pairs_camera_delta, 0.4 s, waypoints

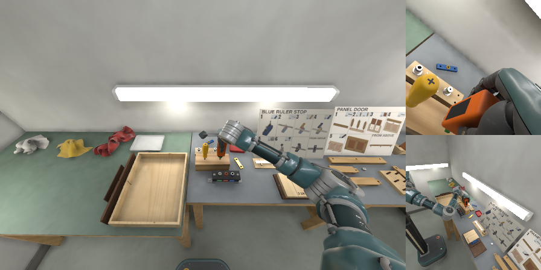R 92 55 697, 4 70 71, 0 -71 70, 36, tips 16 18 124, 21 69 126, 4 69 126, -13 64 122, -28 65 109. Base. Head 0 45. Camera 712, 0 -70 -71

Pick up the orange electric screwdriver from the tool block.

position x=+0 y=-14 z=-13 grip=-15 thumb thumb_x=+2 thumb_y=+35 thumb_z=-11 index index_x=+0 index_y=-22 index_z=-7 middle middle_x=+0 middle_y=-11 middle_z=-3 ring ring_x=+1 ring_y=-5 ring_z=-2 little little_x=+0 little_y=-1 little_z=+0 | base forward=+0 left=+0 turn_left=+0.0
